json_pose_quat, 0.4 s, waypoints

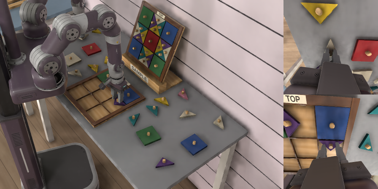R 375 -109 44, 0 0 -100, 53 -85 1, 32. L 326 508 35, 0 -1 -100, 8 -100 1, 13. Base. Camera 29 -1441 1389, 24 68 -69, 95 -33 1
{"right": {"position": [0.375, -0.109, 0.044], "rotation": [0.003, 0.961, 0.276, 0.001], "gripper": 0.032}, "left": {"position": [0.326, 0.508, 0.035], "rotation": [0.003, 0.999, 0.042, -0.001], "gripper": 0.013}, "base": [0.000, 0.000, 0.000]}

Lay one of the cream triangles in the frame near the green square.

{"right": {"position": [0.392, -0.121, 0.078], "rotation": [0.000, 0.968, 0.251, 0.002]}, "left": {"position": [0.320, 0.462, 0.076], "rotation": [0.002, 0.998, 0.066, 0.000], "gripper": 0.000}}
